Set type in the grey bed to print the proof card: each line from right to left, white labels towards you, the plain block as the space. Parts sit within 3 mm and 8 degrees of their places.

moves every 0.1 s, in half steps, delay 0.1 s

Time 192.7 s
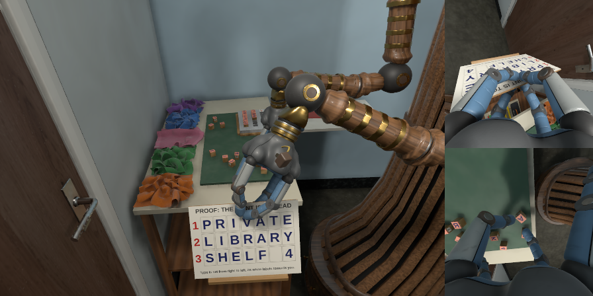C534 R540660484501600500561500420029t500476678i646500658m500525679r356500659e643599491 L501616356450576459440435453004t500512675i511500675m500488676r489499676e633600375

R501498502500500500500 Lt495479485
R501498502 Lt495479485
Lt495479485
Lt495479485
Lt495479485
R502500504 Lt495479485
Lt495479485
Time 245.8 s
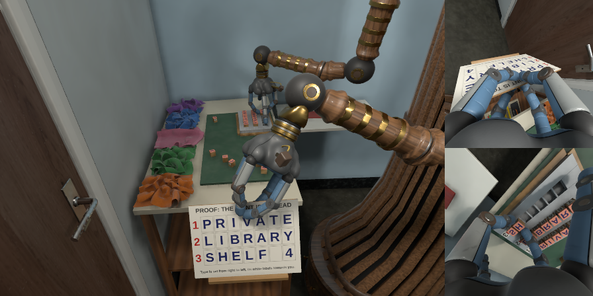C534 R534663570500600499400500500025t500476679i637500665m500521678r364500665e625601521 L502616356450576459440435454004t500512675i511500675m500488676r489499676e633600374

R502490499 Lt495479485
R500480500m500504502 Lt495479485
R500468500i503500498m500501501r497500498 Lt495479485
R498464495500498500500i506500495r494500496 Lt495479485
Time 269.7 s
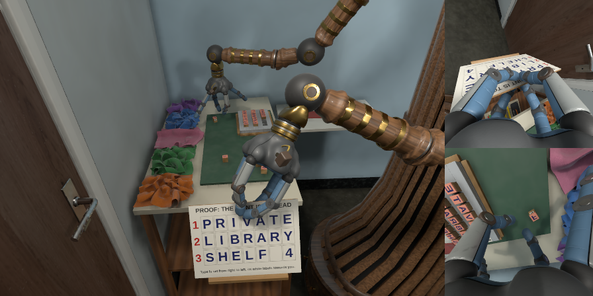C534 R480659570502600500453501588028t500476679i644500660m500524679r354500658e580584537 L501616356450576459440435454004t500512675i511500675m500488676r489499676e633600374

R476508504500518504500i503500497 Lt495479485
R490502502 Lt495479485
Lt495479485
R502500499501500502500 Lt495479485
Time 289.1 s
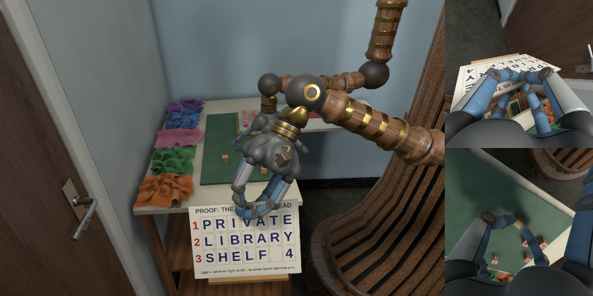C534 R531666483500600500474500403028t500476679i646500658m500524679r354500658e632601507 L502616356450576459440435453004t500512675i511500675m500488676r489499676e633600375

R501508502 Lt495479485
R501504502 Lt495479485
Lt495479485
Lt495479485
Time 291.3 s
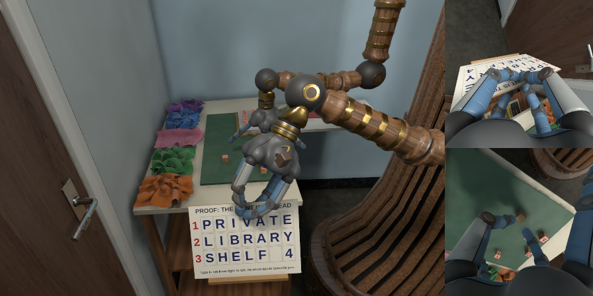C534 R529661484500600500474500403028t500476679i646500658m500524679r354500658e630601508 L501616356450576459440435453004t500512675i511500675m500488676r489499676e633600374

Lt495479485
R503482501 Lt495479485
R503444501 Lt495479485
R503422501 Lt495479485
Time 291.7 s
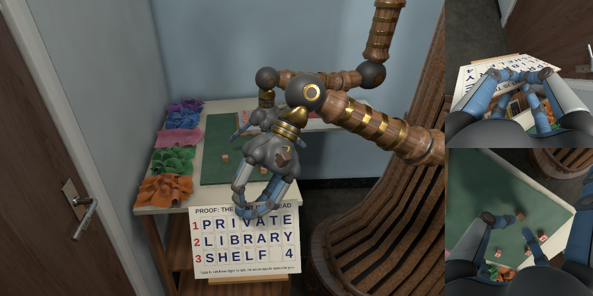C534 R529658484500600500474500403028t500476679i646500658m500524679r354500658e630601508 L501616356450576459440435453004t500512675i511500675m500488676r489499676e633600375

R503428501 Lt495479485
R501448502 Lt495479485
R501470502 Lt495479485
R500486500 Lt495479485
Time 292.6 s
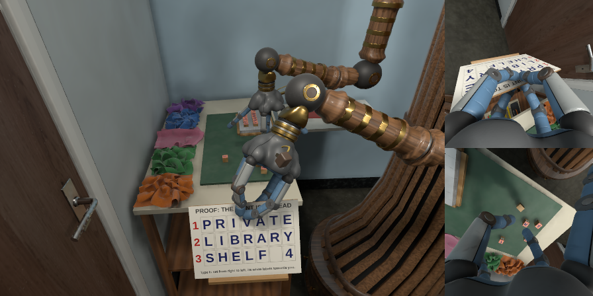C534 R528643484500600500474500403028t500476679i646500658m500524679r354500658e626601508 L501616356450576459440435453004t500512675i511500675m500488676r489499676e633600374

R503554503499502498500 Lt495479485
R503576503 Lt495479485
R503570503 Lt495479485
R503550503 Lt495479485
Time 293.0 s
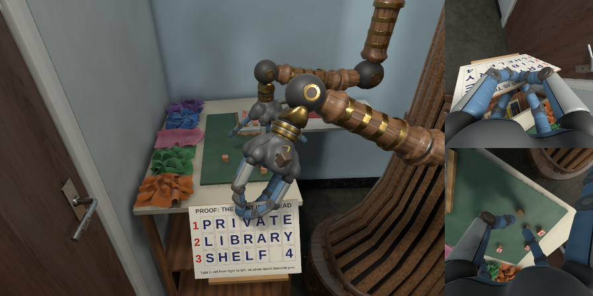C534 R529656484501600500473500404028t500476679i646500658m500524679r354500658e628601508 L501616356450576459440435453004t500512675i511500675m500488676r489499676e633600375

R503526501 Lt495479485
R503510501 Lt495479485
Lt495479485
Lt495479485
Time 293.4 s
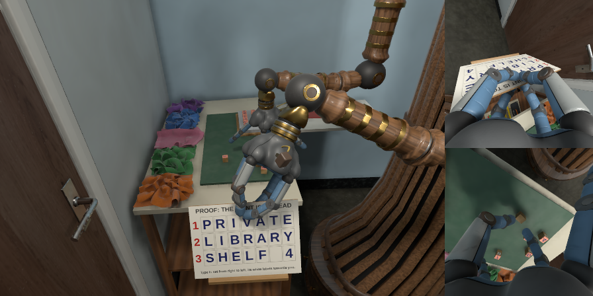C534 R529661484501600500473500404028t500476679i646500658m500524679r354500658e629601508 L501616356450576459440435453004t500512675i511500675m500488676r489499676e633600375

Lt495479485
Lt495479485
R503480501 Lt495479485
R503444501 Lt495479485
R500422500 Lt495479485
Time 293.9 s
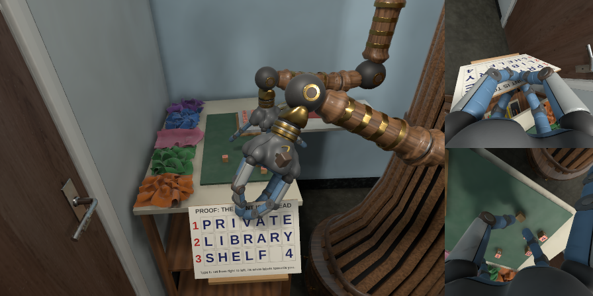C534 R529658484500600500473500404028t500476679i646500658m500524679r354500658e629601508 L501616356450576459440435453004t500512675i511500675m500488676r489499676e633600375

R501428502 Lt495479485
R503448501 Lt495479485
R503470501 Lt495479485
R500486500 Lt495479485
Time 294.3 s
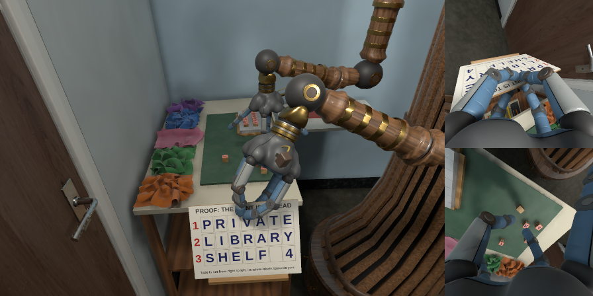C534 R529644484500600500473500404028t500476679i646500658m500524679r354500658e627601508 L501616356450576459440435453004t500512675i511500675m500488676r489499676e633600374

Lt495479485
Lt495479485m517538466
Lt495479485
Lt495479485
R503518501500502500500 Lt495479485
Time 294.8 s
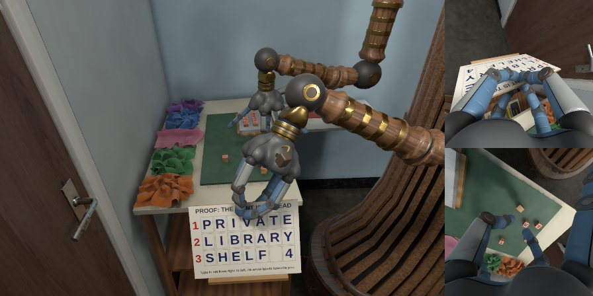C534 R529644484500600500473500404028t500476679i646500658m500524679r354500658e626601508 L501616356450576459440435453004t500512675i511500675m500488676r489499676e633600375

R503554501 Lt495479485
R503574501 Lt495479485
R501570502501500502500 Lt495479485
R503550501 Lt495479485
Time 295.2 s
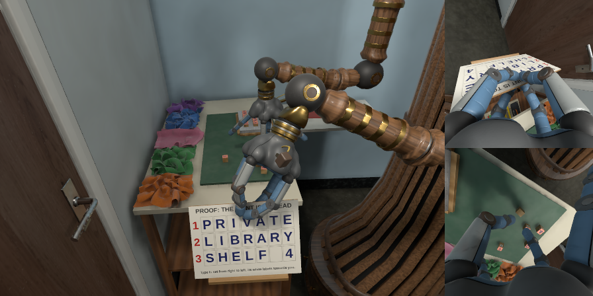C534 R529653484501600500472500404028t500476679i646500658m500524679r354500658e628601508 L502616356450576459440435453004t500512675i511500675m500488676r489499676e633600375

R503526501 Lt495479485
R503510501 Lt495479485
Lt495479485
Lt495479485
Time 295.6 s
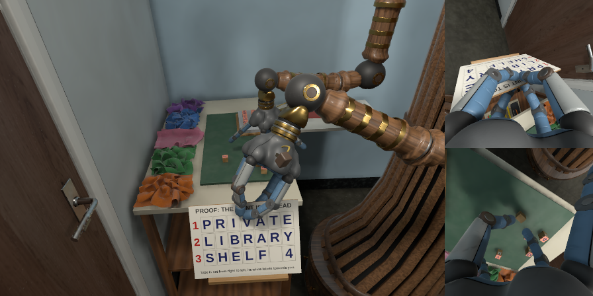C534 R529661484500600500472500404028t500476679i646500658m500524679r354500658e629601508 L501616356450576459440435453004t500512675i511500675m500488676r489499676e633600375

Lt495479485
Lt495479485
R503480501 Lt495479485
R503444501 Lt495479485
R501422502 Lt495479485
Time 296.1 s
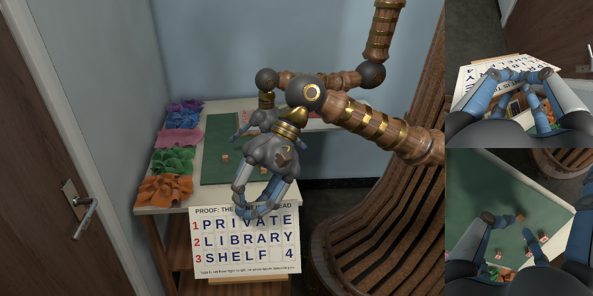C534 R529660484500600500472500404028t500476679i646500658m500524679r354500658e629601508 L501616356450576459440435453004t500512675i511500675m500488676r489499676e633600375

R501428502500502500500 Lt495479485
R503448501 Lt495479485
R503470501 Lt495479485
R501486502 Lt495479485
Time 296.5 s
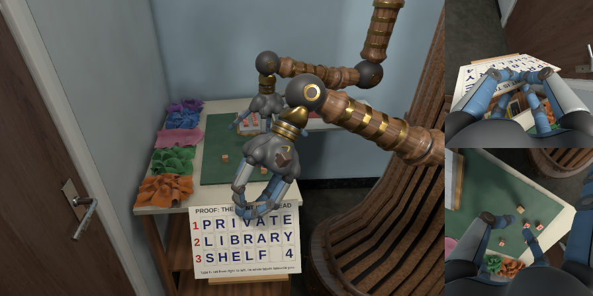C534 R529645484500600500471500404028t500476679i646500658m500524679r354500658e627601508 L501616356450576459440435453004t500512675i511500675m500488676r489499676e633600374

Lt495479485
Lt495479485
Lt495479485
Lt495479485
R503508501 Lt495479485
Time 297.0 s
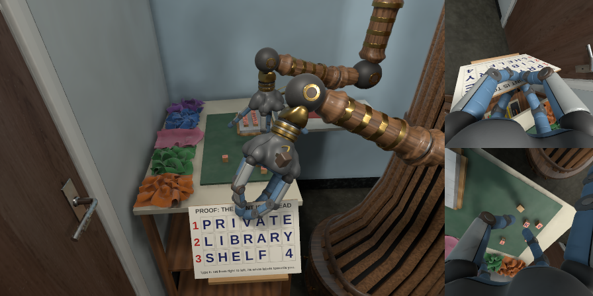C534 R529643484500600500471500404028t500476679i646500658m500524679r354500658e626601508 L501616356450576459440435453004t500512675i511500675m500488676r489499676e633600375

R504526500 Lt495479485
R506544499 Lt495479485
R509556500 Lt495479485
R509558500 Lt495479485
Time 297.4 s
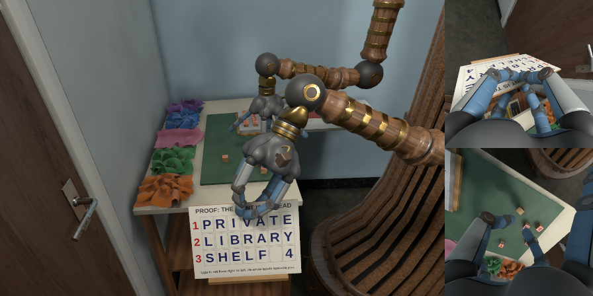C534 R529649484500600500471500404028t500476679i646500658m500524679r354500658e628601508 L501616356450576459440435453004t500512675i511500675m500488676r489499676e633600374

R509556500 Lt495479485
R507548501 Lt495479485
R504540500 Lt495479485
R503532501 Lt495479485
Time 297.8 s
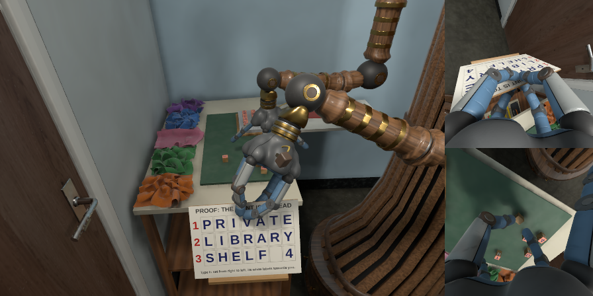C534 R531663484500600500471500404028t500476679i646500658m500524679r354500658e631601508 L502616356450576459440435453004t500512675i511500675m500488676r489499676e633600375

R501524502 Lt495479485
R501514502 Lt495479485
R503508501 Lt495479485
Lt495479485
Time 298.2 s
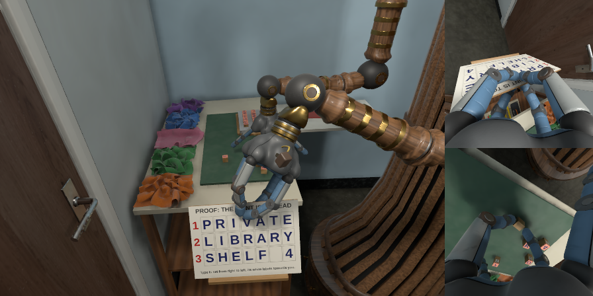C534 R531667484500600500471500404028t500476679i646500658m500524679r354500658e632601508 L501616356450576459440435453004t500512675i511500675m500488676r489499676e633600375

R503500501 Lt495479485
Lt495479485
Lt495479485
Lt495479485
Rt500506500m500494500 Lt495479485
Lt495479485
Rt500506500m500494500 Lt495479485
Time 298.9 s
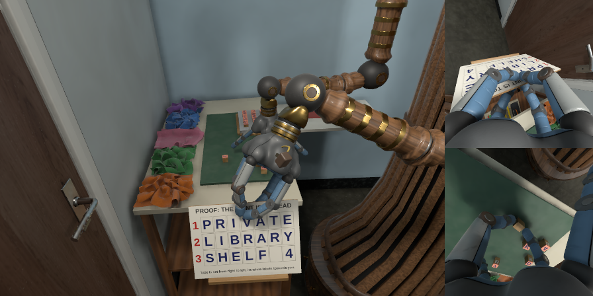C534 R531668484500600500471500404026t500477679i646500658m500523679r354500658e632601508 L501616356450576459440435453004t500512675i511500675m500488676r489499676e633600375

Lt495479485
Rt500503498i499500501m500495497r501500501 Lt495479485
Ri497500502r503500502 Lt495479485
R503494501i496500503r504500503 Lt495479485
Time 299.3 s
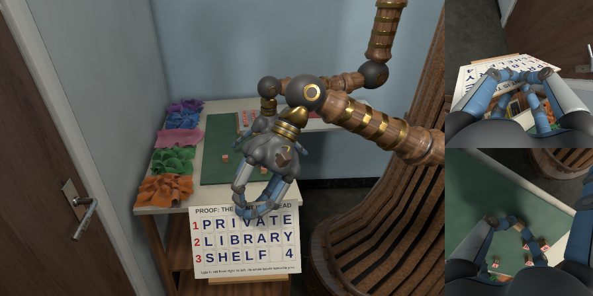C534 R531668484500600500471500404019t500481680i646500658m500520680r354500658e632601508 L501616356450576459440435453004t500512675i511500675m500488676r489499676e633600375

R503484501m500496498r503500503 Lt495479485
R503472501i495500504r505500504 Lt495479485
R501462502 Lt495479485
R501458513501506502500 Lt495479485
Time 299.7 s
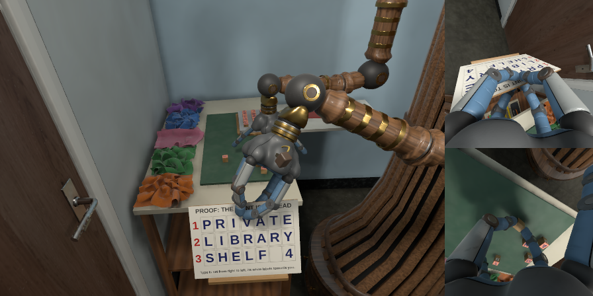C534 R531665484500600500471500404018t500481679i641500662m500519679r359500662e632601508 L501616356450576459440435453004t500512675i511500675m500488676r489499676e633600375

R504462533501518502500 Lt495479485
R507466563502536504500 Lt495479485
R508468595505554506500 Lt495479485
R512472618507566510500 Lt495479485
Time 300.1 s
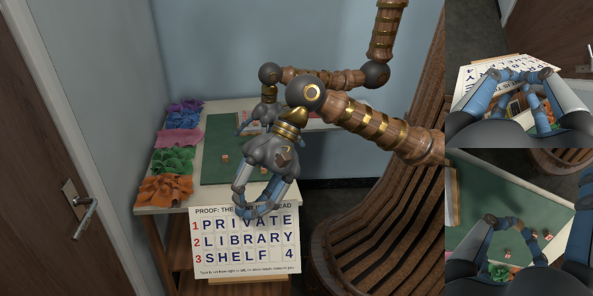C534 R531656491498600501458500409018t500481679i638500664m500519679r362500664e634602508 L501616356450576459440435453004t500512675i511500675m500488676r489499676e633600375

R512482624505570511500 Lt495479485
R512490624506570513500 Lt495479485
R512498624504570514500 Lt495479485
R511506622504568514500e512498488 Lt495479485
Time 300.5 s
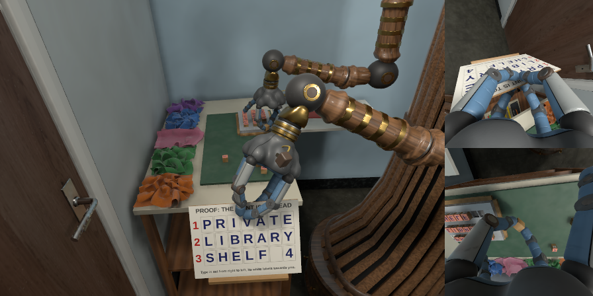C534 R533652517492599507418498443018t500481679i638500664m500519679r362500664e641601507 L502616356450576459440435453004t500512675i511500675m500488676r489499676e633600375

R510516619502566514500 Lt495479485
R508518600502556514500 Lt495479485
R506516567502538510500 Lt495479485
R505510535502520505500 Lt495479485
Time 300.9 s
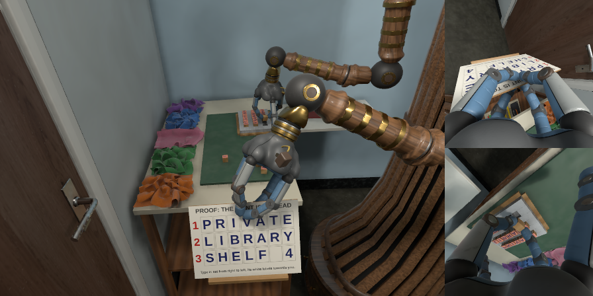C534 R535655543487598513401489488018t500481679i638500664m500519679r362500664e643601505 L501616356450576459440435453004t500512675i511500675m500488676r489499676e633600375

R502504514502508504500 Lt495479485
R502500505 Lt495479485
R503500501 Lt495479485
Lt495479485
